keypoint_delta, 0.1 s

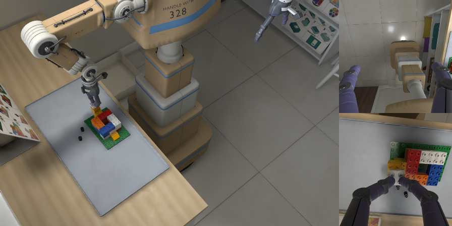R -257 1320 900, 0 100 0, 67 0 -74, 6, tips 0 -9 146, 0 13 148. L 428 920 974, 0 100 0, -78 0 -62, 126, tips 0 75 146, 0 -74 147. Base. Camera 1458, 5 84 54, 100 -6 0

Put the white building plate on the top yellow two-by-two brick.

R499499506507500497499500504t500530480i500455467 L500500500 B500500500
